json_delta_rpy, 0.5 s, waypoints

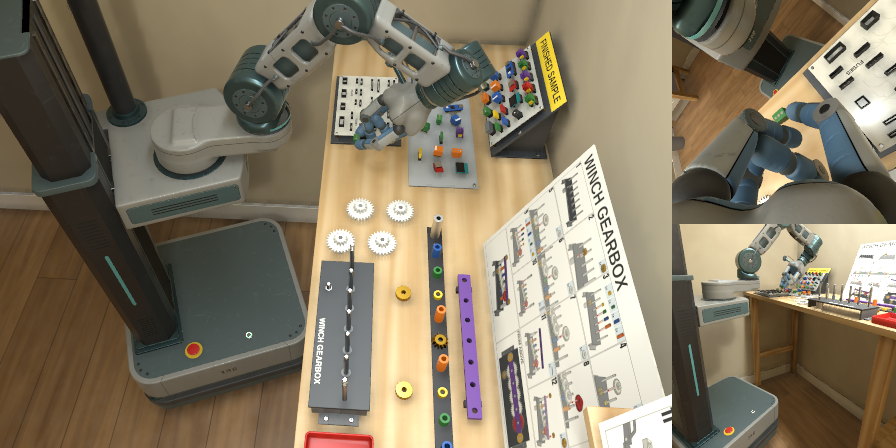R 410 -112 873, -67 25 -70, 65 -26 -71, 0, tips 0 14 139, 17 0 160, 0 -20 98, -17 0 160. Base. Camera 113 -912 1725, 17 57 -81, 96 -29 -1

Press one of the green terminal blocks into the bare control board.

{"arm": {"position": {"x": 12.4, "y": -21.1, "z": -26.2}, "rotation": {"roll": 1.4, "pitch": 4.3, "yaw": 0.4}, "thumb": {"thumb_x": 0.0, "thumb_y": 4.1, "thumb_z": -2.7}, "index": {"index_x": -2.8, "index_y": 0.0, "index_z": -1.1}, "middle": {"middle_x": 0.0, "middle_y": -2.6, "middle_z": -0.6}, "ring": {"ring_x": 2.9, "ring_y": 0.0, "ring_z": -1.1}}, "base": {"forward": 1.0, "left": 0.0, "turn_left": 0.0}}
